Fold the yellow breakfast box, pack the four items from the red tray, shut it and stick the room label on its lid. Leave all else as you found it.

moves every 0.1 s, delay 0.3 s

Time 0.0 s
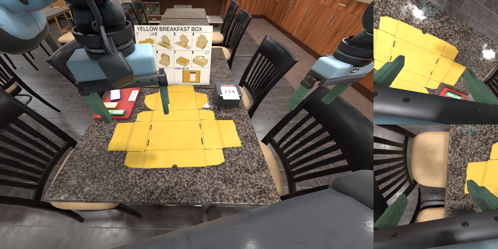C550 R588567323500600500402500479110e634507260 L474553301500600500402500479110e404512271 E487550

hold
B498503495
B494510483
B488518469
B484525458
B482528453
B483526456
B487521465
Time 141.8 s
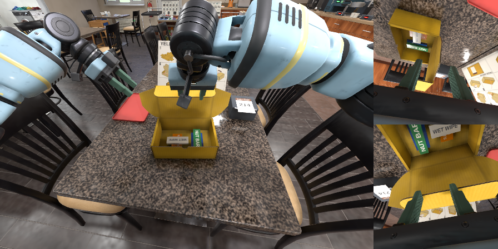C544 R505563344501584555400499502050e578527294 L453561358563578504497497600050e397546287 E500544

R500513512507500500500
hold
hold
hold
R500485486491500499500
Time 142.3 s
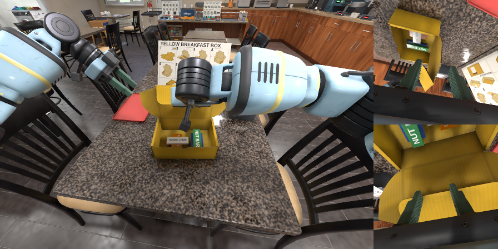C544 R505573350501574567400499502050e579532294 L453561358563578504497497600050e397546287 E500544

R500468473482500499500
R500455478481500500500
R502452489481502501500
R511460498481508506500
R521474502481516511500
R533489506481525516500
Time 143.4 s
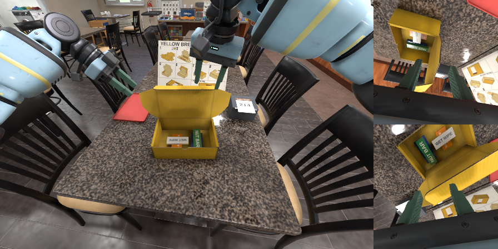C544 R520549344487598515413481545050e585525291 L453561358563578504497497600050e397546287 E500544

R534512516480534520500 L499499501499500500500
R528521520480534520500 L499499502
R519527521483531518500 L501501503499501500500
R511528519486525515500 L504504503499501500500
R498527512491515510500 L510512502
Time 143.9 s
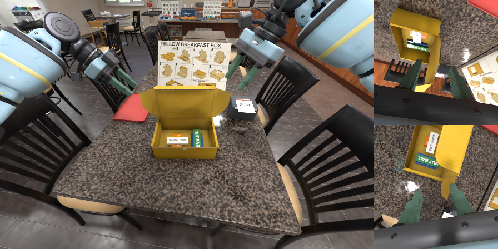C544 R541553351453588499468485594050e599536288 L453561359563578504497498600050e398545288 E500544

R488526505497507504500 L515519501
R482525501 L518523500
R482522500 L518522500
R489513500 L511514500
R496504500
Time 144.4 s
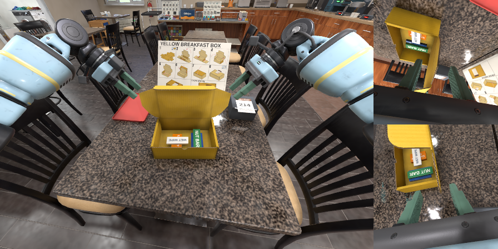C544 R541568358437578502502500600050e601547287 L458567360563578502498499600050e401549289 E500544

hold
hold
R499500503499499500460 L500500501499501500460
R498500504499499500460 L499500502499502500460
R498500503499499500460 L499500502499501500460
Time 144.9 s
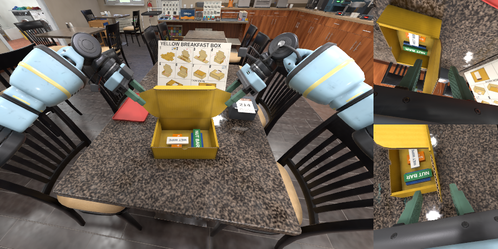C544 R537573358437578502502499600050e600548288 L462572360563578502498499600050e402551289 E500544

R500500501500500500464
hold
R500500499500501500500 L500499499500499500500
R499500498500507500500 L500500497500494500500
R499500495501514500500 L500500495500488500500e481505490
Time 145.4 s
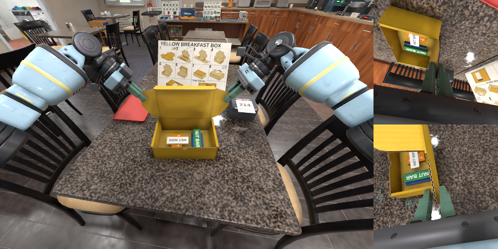C544 R537573359437578501501500600003e598548289 L461572360563578500499500600003e403551290 E500544

R498501491501521500500 L502500492500480500500e472505484
R497501489501527500500 L503500489500473500500e469504481
R496501488500531500500 L505500488499469500500
R494501489500532500500 L506500489499468500500
R492500489500532500500 L508500489499468500500
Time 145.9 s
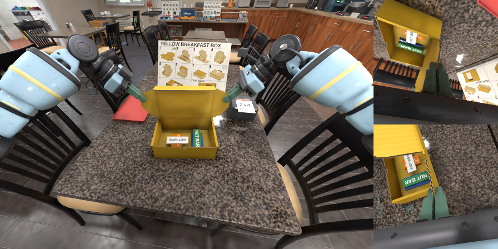C544 R536572356439578517526500596002e609550282 L462572358561578516475499597002e391553283 E500544

R491500490500532500500 L509500490498468500500e499503499
R489500491500532500500 L511500491499468500500e512514507
R488501493501533500500 L512501492500466500500e519514512
R487501493503534500500 L513501493501466499500
R486502493505534501500 L514502492503467499500
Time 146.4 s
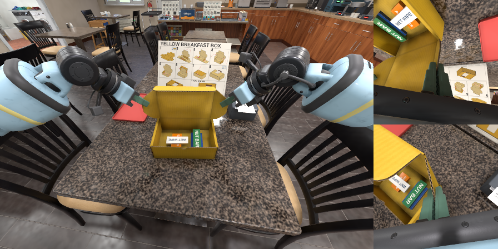C544 R533572350460578549578500563002e614547279 L465572352541577549424499565002e387556280 E500544

R486503492507531501500 L514503492506469498500
R488505491510525502500 L512505491509475498500
R491507490514517502500 L509507489513483498500
R494510488517509501500 L506510487516491498500
R497511487518503500500 L503511487517497499500e496514494
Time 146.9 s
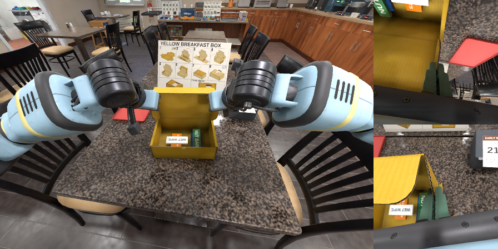C544 R527573346497572570600500505002e600547287 L471573347504571570400500507002e400559287 E500544

R498511488516499500500 L502510489516501501500e493511493
R498510491514498499500e502501499 L502510491513502501500
R497510492513497499500e495473504 L501510492512502501500
R496510492511497499500e486447508 L501509493510503502500
R497509493509497499500e473436508 L502508495509503502500
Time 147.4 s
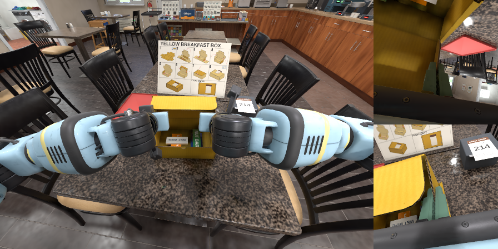C544 R525579340505547588600503492002e599552288 L473578341496547588400503494002e399567285 E500544

R498509495508497498500e462437506 L502507496508503502500
R501506497506498498500e466452502 L502506497506503502500
Re483478500
R500502501
hold
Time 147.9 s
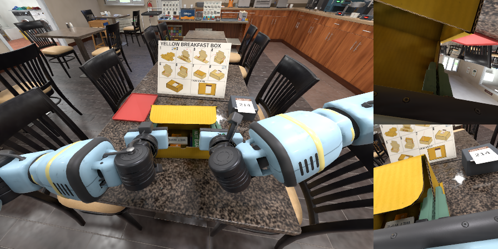C544 R525583336503528596600503496002e586524291 L472583337498528596400503497002e397572281 E500544

R500501501499499499540
hold
hold
hold
hold
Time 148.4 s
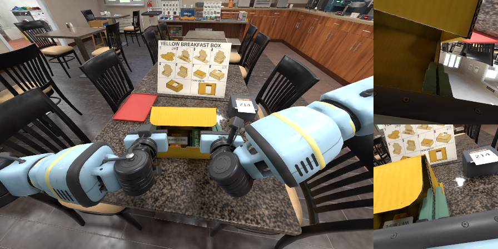C544 R525583336503527596600502497012e585522291 L473582337499527596400503498002e397572281 E500544

hold
hold
R501496487
R504490465e498495498
R519490466497500501500e516489491
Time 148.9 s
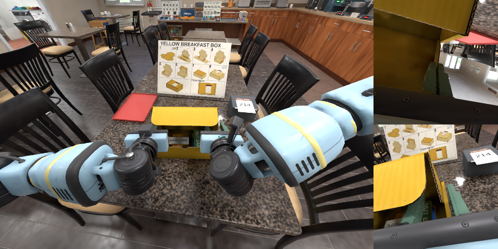C544 R525583336503528596600502497042e585522291 L473582337499528596400502499002e396572281 E500544

R539495486492499501500e547486478
R543494506484499502500e568486464
R530486516477497504500e569490456
R516477520474496505500e554495460
R506473520474496505500e530496474
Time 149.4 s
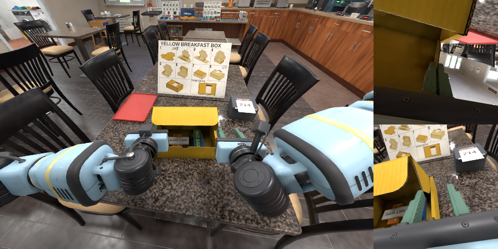C544 R538579326501540592600503497042e603517281 L473583337499528596400502498002e396572281 E500544

R500474520475496505500e513498488
R498474519475496505500e501500499
R489479519474495505500e487503513
R476484521474495505500e470500525
R463493521475495505500
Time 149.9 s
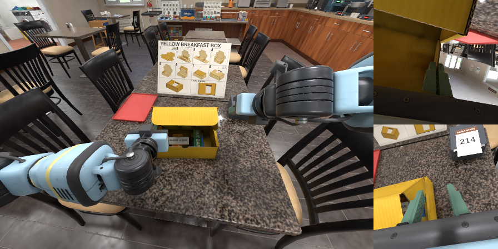C544 R542565337489577563599513501042e617515270 L473582337499528596400502498002e397572281 E500544

R449504519478496504500
R442513517481497503500
R444513516484498503500
R449512516486498503500
R456516515488498502500
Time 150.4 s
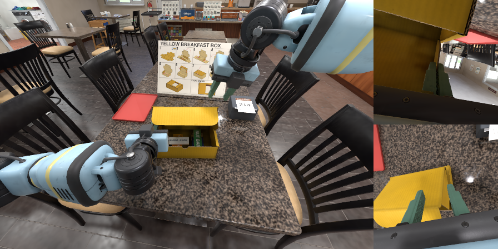C544 R520563348477595523597523501042e592517287 L473582337499528596400502498002e397572281 E500544

R461520513490499502500 L500501499501499500500
R472526510494500501500 L500502499502499500500
R486534506498500501500 L500502499503500500500
R496530502 L500502499503500500500
R500516497
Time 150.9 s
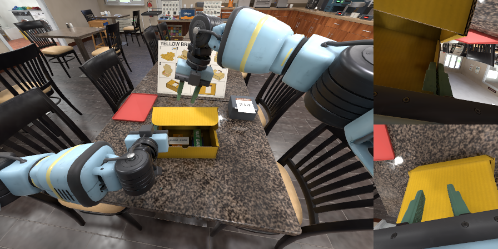C544 R497574355473596500596527499042e560528295 L473583337498526596400502498002e397572281 E500544

R501505496
hold
hold
R500500500 L500500500500500500528
hold
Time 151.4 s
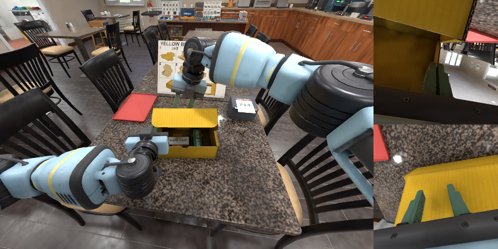C544 R496582354472596501596528499042e561532296 L473583337499524597400502498002e397573281 E500544

hold
hold
hold
R500501499 L501497489
R500501499 L501493471
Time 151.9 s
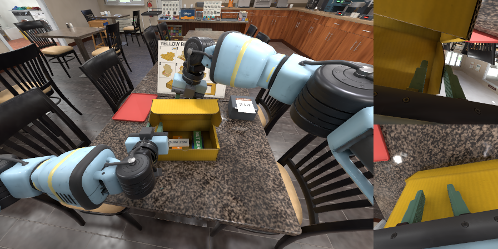C544 R496582354472596501596528499042e561532296 L473583337499524597400502498030e397573281 E500544

R500502498 L509491459495502499500e508502504
R500502498 L520493456487505499500e520500511
R500502498 L531496463483506499500e532502516
R500503497 L539497473483506499500e542504517
R500503497500500500500 L543497485486505499500e547502516
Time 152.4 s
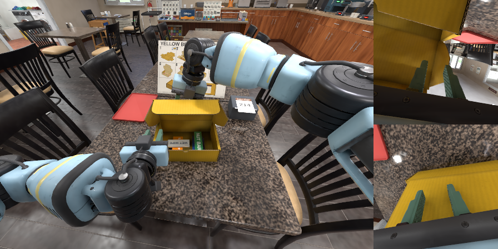C544 R496583354472596500596528499042e562532296 L477580321503533594400503502030e401574283 E500544

R500504497 L544498495490503499500e546500514
R500504497 L544498501493502499500e545499511
R500504496 L544497502493502500500e543498508
R500503497 L532498501495502500500
L514499500
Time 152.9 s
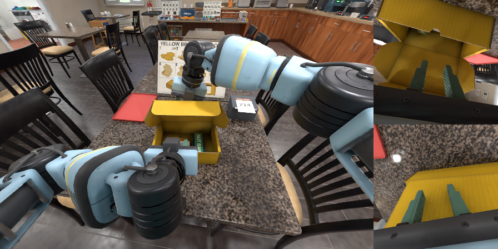C544 R496584352473596500596527499042e563532296 L500579314510554584401506508030e425575290 E500544

hold
hold
R500500502500500500508 L499500500500501500520
R502498512 L494499500
R505495523 L489497501
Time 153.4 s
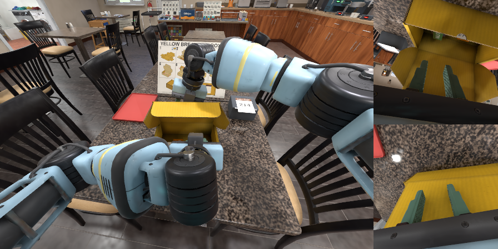C544 R496585351472596500596528499042e564533296 L508579314512557581401506510030e433574291 E500544

R507493526 L487497501
R508493525501500500500 L487497501
R519490518503499499500 L482496502500502501500
R533485509505498499500 L475495503499505502500e468494497
R545480504507498499500 L471495505499507503500e459492494
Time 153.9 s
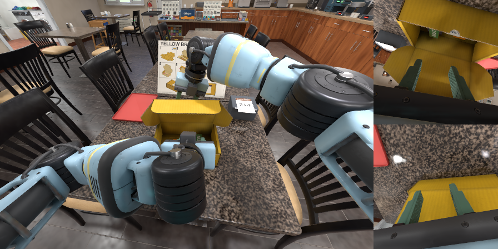C544 R499583362472596500596528499050e552534295 L503577314512557581401506511050e428575291 E500544

R550478500508497499500 L469494506500508503500e455493489
R551477497508496499500 L467493506500508503500e454492486
R550478496507496499500e552484487 L466494506499508503500e454492482
R547479491509495499500 L466492507499509504500e454489479
R543479483512494499500 L466490507499509504500e455486477
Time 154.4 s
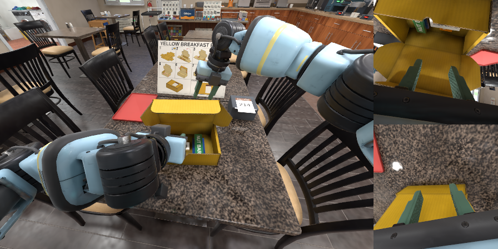C544 R522572364474596511596525508050e578527293 L487574317520559579403501523050e406571286 E500544

R537482474514494498500 L467488507499509504500e458484475
R529485467515493498500 L469487508499509504500
R522487462516492498500 L470486509499509504500
R518489459518491497500 L471486509499509503500
R509494461520490497500 L478488510500509503500
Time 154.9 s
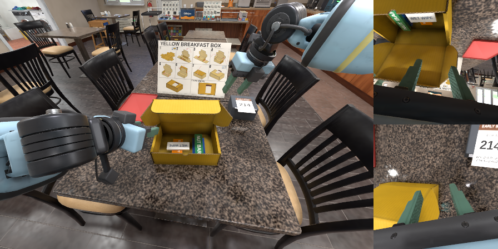C544 R544562353475592531595518524050e609520279 L469569321528562573408495540050e382564274 E500544

R494505466521489497500 L489494512500507503500
R480514471522489497500 L499499514499505503500
R472519474522489497500 L505502515499505502500
R474515480518490498500 L506503512500504502500
R486508489509495499500e499504502
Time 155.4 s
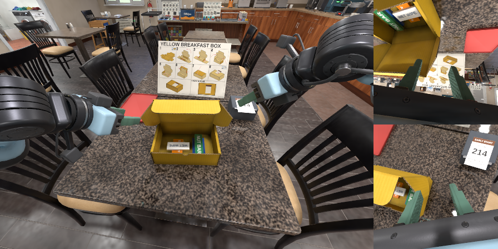C544 R545561333472575560590498544050e627524263 L460564327535564568416490553050e374559267 E500544

hold
L500500500
hold
R500505503502497499500 L501505502503501500500
R498514506508492498500 L503515504508503500500
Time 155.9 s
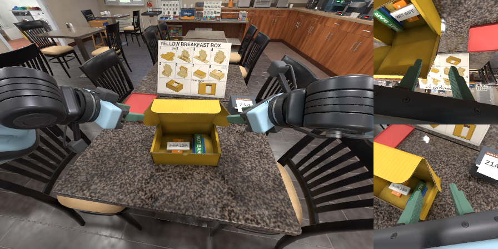C544 R538565328468565569586489550050e628526263 L462564330536565567418488556050e376559268 E500544

R496520510510491498500 L505521507509503500500
R494518513506494499500 L507519511506502500500e502511498
R493515515503498499500 L508515514503501500500
R492514516 L509513516
R493510513500500500500e491502511 L507511513
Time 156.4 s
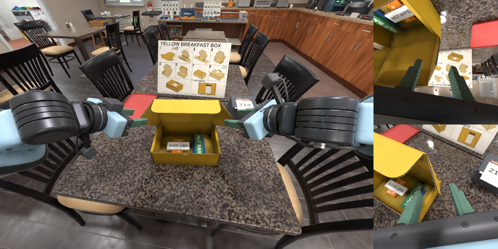C544 R536572332462558572580481557050e628532264 L464572333539558572420482557050e375564266 E500544

R497505506e496499505 L503505506
Re499499500
L500500499
R500500500
R500500500500500500460 L500500501500502501460
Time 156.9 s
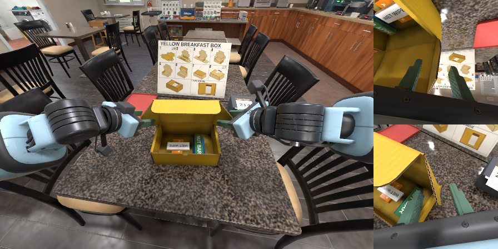C544 R534577337463558572579480557050e625534268 L467576338539557572420482557050e378567268 E500544

R501500500500499500460 L499499502500505502460
R502499500500499499460 L499499502501506502460
R501499500500499499464 L499500501501504501469
hold
L500500500
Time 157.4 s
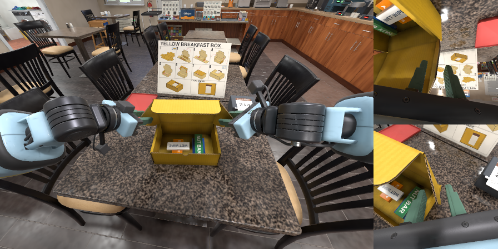C544 R534577337462558572579479558021e625534268 L466576339542558570424480562017e377566267 E500544

R500500502500503501500 L501500502499497499500
R498500506498508503500 L502499505497492498500
R495499510497513504500 L503498507495487497500
R493498513495516504500 L504498509493483496500
R493498512495519504500e476495522 L506498509493479495500
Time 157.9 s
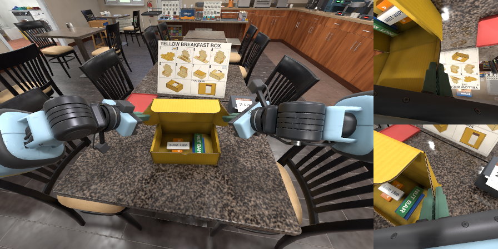C544 R534576338464559572582482555002e624534269 L467576340540558571421482559002e379567269 E500544

R491498511496522505500e472494524 L508498508494476495500
R491499508498523505500e469497523 L509498506496476495500
R490499503499523505500 L509499502498476495500
R491500500501521504500 L509500498500479495500
R493501498504517503500 L508501497502483496500e522503511
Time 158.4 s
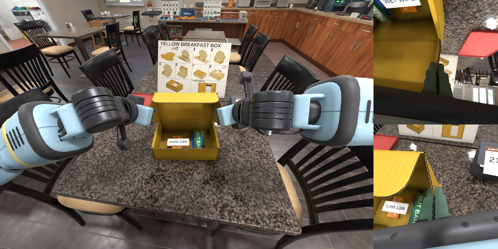C544 R529575343486563576598496521002e611532280 L470574344515563577403495523002e394569280 E500544

R495504495507512502500 L506504495506489497500
R497507492512506501500 L503507492511494498500
R498510490516502500500 L501510489515498499500
R499512489517499499500e495513503 L500512489516501500500
R498512489516498498500e491499504 L500512490515503500500
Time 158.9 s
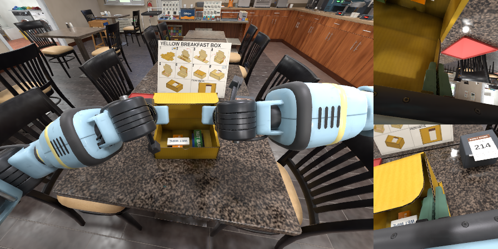C544 R526577341505555583600503492002e599536288 L473576342496554584400502494002e404573285 E500544

R498511491514498498500e477468507 L500510492513503501500
R499510494511498499500e460445507 L500509493510502501500
R501505497506498498500e467454502 L501506495506502501500
R502502500e485478499
R502501500500500499500
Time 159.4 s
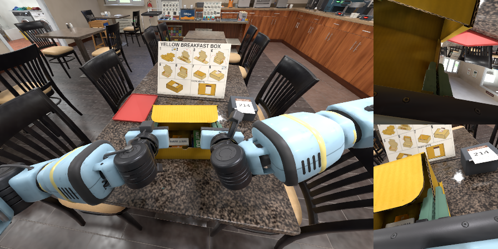C544 R526584337504529596600503495002e589528291 L473583337498529596400502497002e399581278 E500544

hold
hold
hold
hold
R500500501500501500540
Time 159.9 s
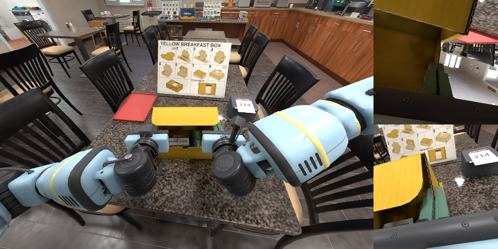C544 R526583336503527596600502496002e586522290 L473582337498527596400502498002e398581278 E500544

hold
hold
hold
R500500500
hold
R501498491
